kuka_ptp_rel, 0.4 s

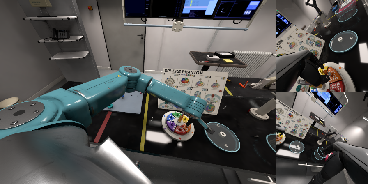R joints 26 116 10 124 109 -72 37, 341 -356 427, 0 0 -100, 100 0 0, 96, tips 15 -12 123, 21 106 124, 4 106 125. L joints 81 16 -97 95 43 -72 78, 491 0 98, -3 2 -100, -98 19 3, 14, tips 15 -27 124, 15 -66 125, 7 -44 65. Torso joints 457. Base. Head 39 42. Camera 93 53 571, 58 47 -67, 63 -77 0

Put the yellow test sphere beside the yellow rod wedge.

R: PTP_REL {A1 -0.06, A2 0.08, A3 0.09, A4 0.05, A5 0.04, A6 0.03, A7 0.07}
L: PTP_REL {A1 5.10, A2 5.27, A3 2.92, A4 6.50, A5 5.45, A6 -3.40, A7 -1.95}
L: GRIP(18.9)
L: SET_middle({middle_x 0.0, middle_y 0.5, middle_z 2.5})
